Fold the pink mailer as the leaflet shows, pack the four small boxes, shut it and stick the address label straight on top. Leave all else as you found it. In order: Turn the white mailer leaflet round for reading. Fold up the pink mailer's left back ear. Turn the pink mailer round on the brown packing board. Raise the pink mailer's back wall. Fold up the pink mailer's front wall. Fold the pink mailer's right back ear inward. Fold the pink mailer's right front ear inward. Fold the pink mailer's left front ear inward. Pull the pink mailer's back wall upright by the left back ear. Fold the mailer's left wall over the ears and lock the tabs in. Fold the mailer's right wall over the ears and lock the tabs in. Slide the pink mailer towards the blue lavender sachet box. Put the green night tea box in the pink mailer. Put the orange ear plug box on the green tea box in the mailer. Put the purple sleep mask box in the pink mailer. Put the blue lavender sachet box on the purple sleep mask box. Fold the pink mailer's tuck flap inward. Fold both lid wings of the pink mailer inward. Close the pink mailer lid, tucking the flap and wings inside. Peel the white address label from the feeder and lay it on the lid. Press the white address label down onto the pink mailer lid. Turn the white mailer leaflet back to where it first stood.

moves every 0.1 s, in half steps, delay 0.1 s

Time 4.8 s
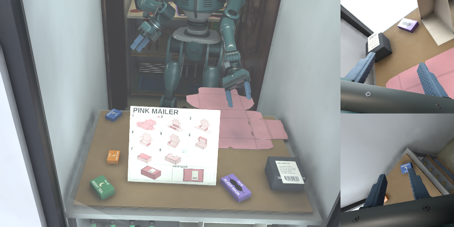C535 R467666612437576483543552574041e472634690 L581691547510549413439572534080e580648668

L513440478486538399500
L503434478485540391500
L491430481484542383500
L478426483483542376500
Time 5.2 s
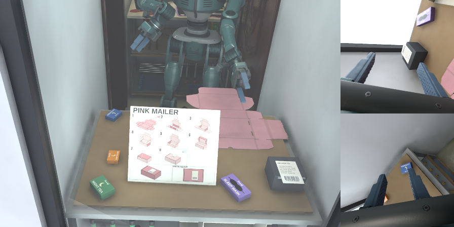C535 R467666612437576483543552574041e472634690 L583678542514530406515594532080e580649668

L464426485484542369500
L449430489482540364500
L440434494482538366500
L434438499480536370500
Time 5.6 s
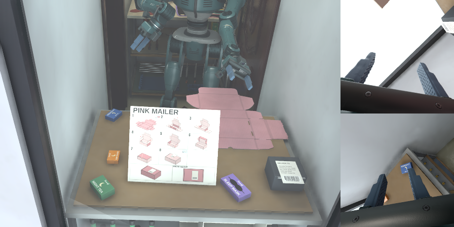C535 R467666612437576483543552574041e472634690 L574663540503510400591540506080e579649669

L429442504478534370500
L424458510476532365500
L419470513476532364500e494500501
L417486517477532362500e494496501
